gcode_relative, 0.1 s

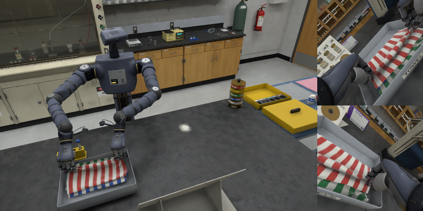R 765 -262 79, 18 1 -98, 98 5 18, 0, tips 14 37 125, 22 51 126, 4 51 126, -13 48 122, -28 49 109. L 732 -34 79, 17 -3 -98, -96 21 -18, 0, tips 14 -38 125, 17 -51 126, 3 -53 126, -13 -47 121, -28 -49 110. Base. Camera 1571 98 899, -84 12 -52, 17 98 -5

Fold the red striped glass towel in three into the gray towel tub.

T1 M100 (thumb) -1.0 -10.0 4.0
T1 M100 (index) 1.3 9.6 4.3
T1 M100 (middle) -0.4 7.9 1.6
T1 M100 (ring) -0.2 7.0 0.3
T1 M100 (little) -1.1 5.3 1.0
T2 G91 G1 X-0.7 Y0.1 Z-0.4
T2 M100 (thumb) -1.0 11.0 5.0
T2 M100 (index) 1.0 -9.0 3.0
T2 M100 (middle) -0.2 -6.5 2.0
T2 M100 (ring) -1.0 -6.0 1.0
T2 M100 (little) -1.1 -5.2 0.0
